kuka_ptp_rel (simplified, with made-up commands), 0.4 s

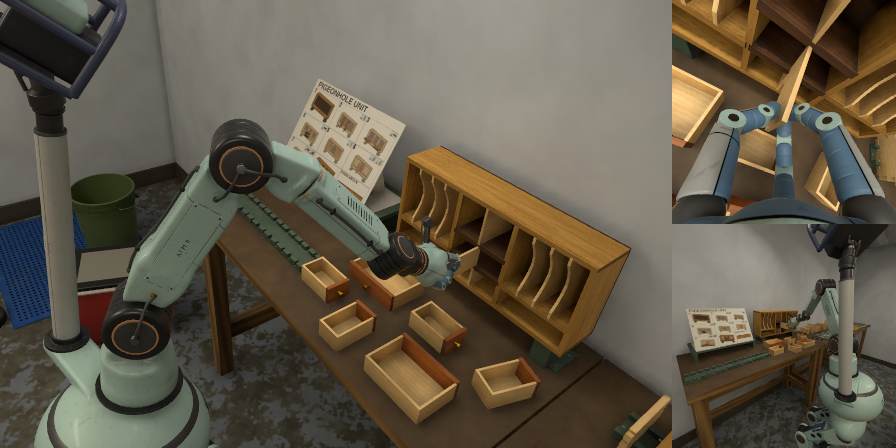R joints 39 19 107 107 30 -31, 556 -314 180, 83 -11 -54, -14 -99 -1, 2, tips 0 -12 147, 5 4 146, -7 4 145. Torso joints 230. Base. Camera -341 -728 943, 63 53 -57, 68 -73 6

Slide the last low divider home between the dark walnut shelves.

PTP_REL {A1 -1.11, A2 1.86, A3 -3.41, A4 -1.53, A5 -1.31, A6 2.50}
GRIP(4.7)
SET_thumb({thumb_x 1.0, thumb_y 1.1, thumb_z -1.6})
SET_index({index_x 0.9, index_y 0.6, index_z 0.1})
SET_middle({middle_x -1.1, middle_y -0.2, middle_z 1.0})
